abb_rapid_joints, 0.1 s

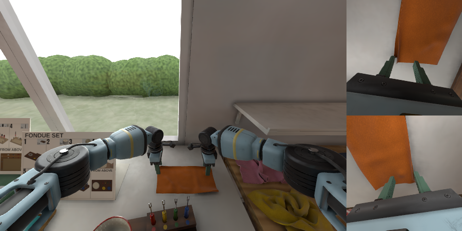R joints 107 19 -104 60 92 -78 -47, 602 -178 30, -7 -7 -99, 100 -3 -7, 51. L joints 105 9 -100 51 97 -76 -51, 606 76 33, -8 -8 -99, -100 4 8, 50. Torso joints 430. Base. Head 0 29. Camera 192 0 577, 88 0 -48, 0 -100 0
T_ROB_R: MoveAbsJ [107.0,19.4,-103.9,60.3,92.1,-78.4,-46.8], vmax, fine, tool0;
T_ROB_R: g_MoveTo 50.5;
T_ROB_L: MoveAbsJ [104.9,8.6,-99.8,50.6,96.7,-76.3,-50.9], vmax, fine, tool0;
T_ROB_L: g_MoveTo 49.9;
Set_torso [430.2];
Set_base [0.0,0.0,0.0];
Set_head [0.0,28.6];

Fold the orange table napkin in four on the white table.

T_ROB_R: MoveAbsJ [108.4,19.7,-103.1,60.7,92.5,-80.1,-46.9], vmax, fine, tool0;
T_ROB_L: MoveAbsJ [106.2,8.7,-99.0,50.8,97.0,-78.0,-50.8], vmax, fine, tool0;
T_ROB_L: g_MoveTo 49.7;
Set_base [0.1,-0.1,0.0];
Set_head [0.1,28.6];
